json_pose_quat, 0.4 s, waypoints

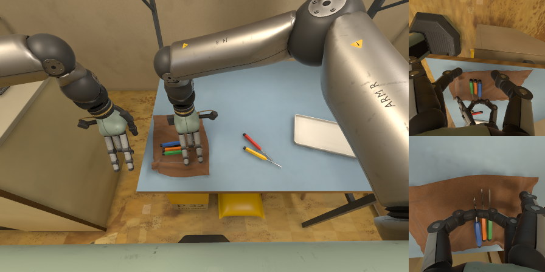R 487 43 24, -10 -8 -99, -99 -12 11, 0, tips 0 -10 129, 23 82 143, 0 5 131, -23 87 141. L 460 232 71, 0 -18 -98, 100 2 0, 54, tips 0 36 145, 23 -101 131, 0 -36 147, -23 -102 129. Base. Camera 127 1 574, 57 -1 -82, -1 -100 0
{"right": {"position": [0.487, 0.043, 0.024], "rotation": [0.064, 0.747, -0.662, -0.010], "gripper": 0.000, "thumb": [0.000, -0.010, 0.129], "index": [0.023, 0.082, 0.143], "middle": [0.000, 0.005, 0.131], "ring": [-0.023, 0.087, 0.141]}, "left": {"position": [0.460, 0.232, 0.071], "rotation": [0.063, 0.698, 0.710, -0.064], "gripper": 0.054, "thumb": [0.000, 0.036, 0.145], "index": [0.023, -0.101, 0.131], "middle": [0.000, -0.036, 0.147], "ring": [-0.023, -0.102, 0.129]}, "base": [0.000, 0.000, 0.000]}

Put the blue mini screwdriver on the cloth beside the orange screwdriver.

{"right": {"position": [0.487, 0.042, 0.019], "thumb": [0.000, -0.006, 0.127], "index": [0.023, 0.083, 0.143], "middle": [0.000, -0.001, 0.128], "ring": [-0.023, 0.091, 0.138]}, "left": {"thumb": [0.000, 0.037, 0.145], "index": [0.023, -0.104, 0.128], "middle": [0.000, -0.036, 0.146], "ring": [-0.023, -0.102, 0.130]}}
